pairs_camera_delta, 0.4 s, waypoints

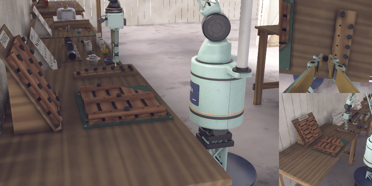R -131 -195 2062, 1 94 34, -23 -33 92, 20. Base. Camera 613, -1 -94 -33

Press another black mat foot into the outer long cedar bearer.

position x=+49 y=+47 z=-135 rotation rx=-0.9 ry=+0.0 rz=-0.2 grip=-20 | base forward=+0 left=+0 turn_left=+0.0
